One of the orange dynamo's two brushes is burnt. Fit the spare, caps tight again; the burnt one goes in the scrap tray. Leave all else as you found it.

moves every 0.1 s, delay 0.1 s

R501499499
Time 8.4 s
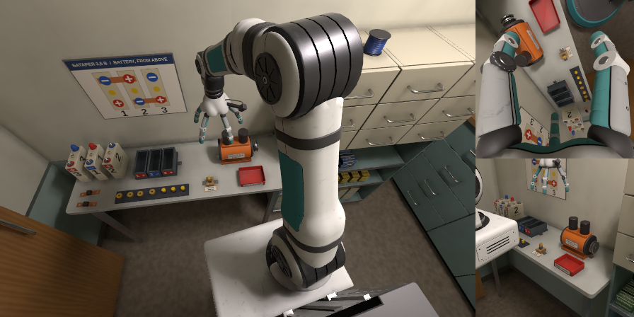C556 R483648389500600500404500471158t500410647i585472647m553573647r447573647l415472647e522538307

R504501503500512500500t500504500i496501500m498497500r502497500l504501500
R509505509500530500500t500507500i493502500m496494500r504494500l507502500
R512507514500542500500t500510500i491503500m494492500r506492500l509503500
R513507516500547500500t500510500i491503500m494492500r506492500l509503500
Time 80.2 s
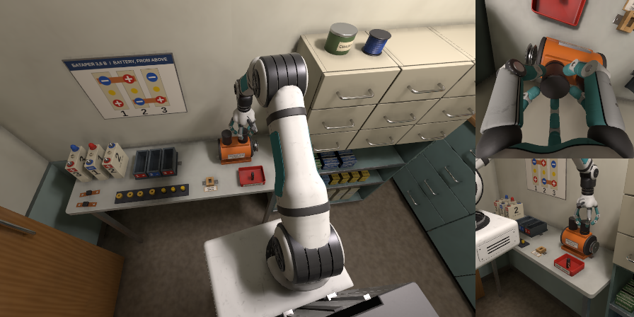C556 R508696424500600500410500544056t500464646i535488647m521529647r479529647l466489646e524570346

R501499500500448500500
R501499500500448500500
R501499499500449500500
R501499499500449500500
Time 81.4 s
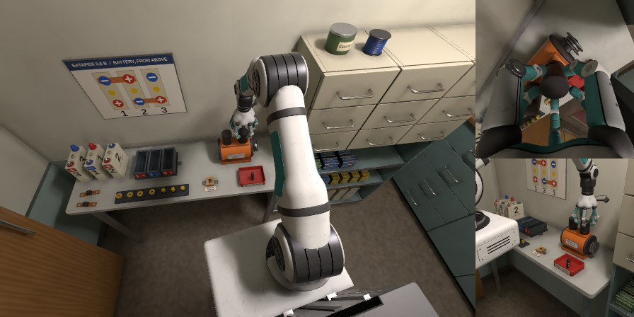C556 R508696424500600500499500400056t500464646i535488647m521529647r479529647l466489646e524569345

hold
Rt500502500i497501500m498498500r502497500l503501500
R501499499500502500500t500504500i495502500m497496500r503496500l504501500
R501499499500503500500t500504500r503496500l504501500
R501499499500503500500t500504500i495502500m497496500r501500500l504501500
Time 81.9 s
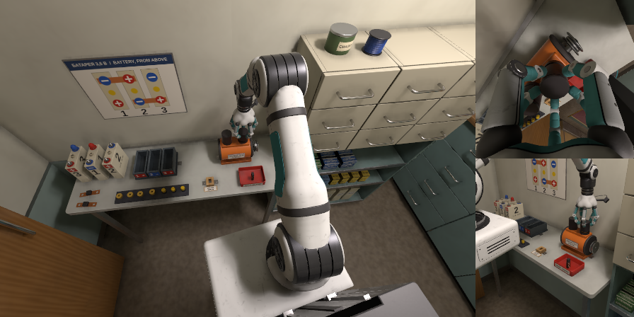C556 R508696424500600500497500400051t500466646i531489647m519527647r480527647l468490646e524569345

R501499500500504500500t500502500i498501500m499500500l499500500
R501500500500509500500t500503499i494502498m496495498r504494498l506502498
R501500499500525500500t500507497i489504495m492490495r508488495l512503495
R501499499500542500500t500510496i485505493m490486493r510484492l516505493
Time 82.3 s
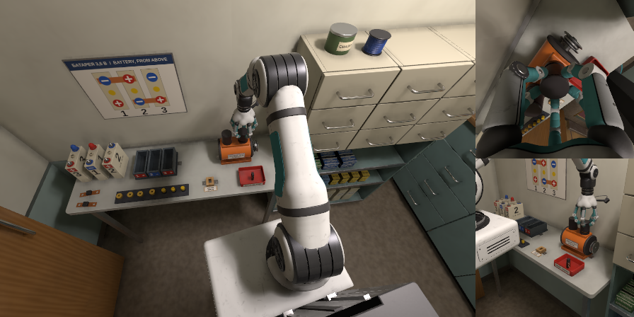C556 R508696424500600500484500401048t500468646i530490647m519526647r481527647l469490646e524569346

R501499499500550500500m490487493
R501499500500552500500r510486493
R501499500500552500500
R501499500500551500500
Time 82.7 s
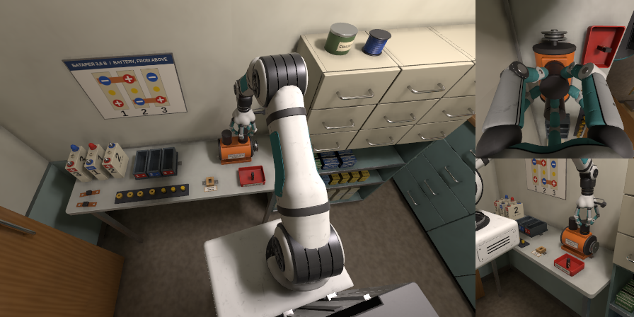C556 R508696424500600500421500439046t500469646i529490646m519525646r482526646l470490646e524570346

R501499500500551500500i486506494r509486493l514504494
R501499499501552500500
R501499499501552500500
R501499500500551500500
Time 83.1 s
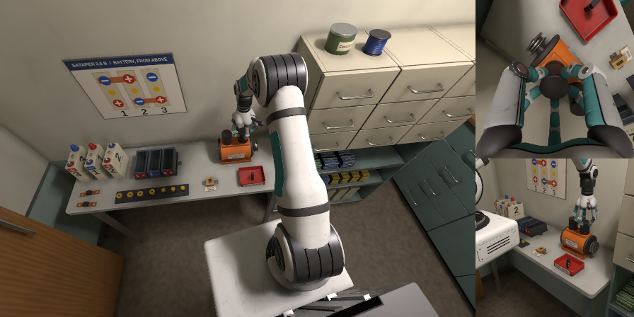C556 R508696424500600500401500513046t500469646i529490646m519525646r481525646l470490646e524569346

R502499500500551500500
R502499500500552500500m489489494
R502499499500552500500
R502499499500551500500
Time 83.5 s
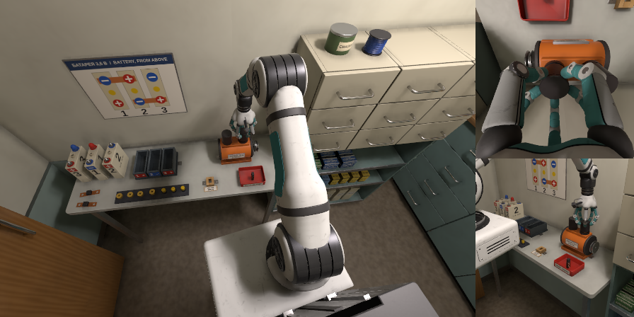C556 R508696424500600499439501579046t500469646i529490646m518525646r481525646l470490646e524570346

R502499499500551500500
R502499499500552500500
R502499499500552500500
R502499499500551500500
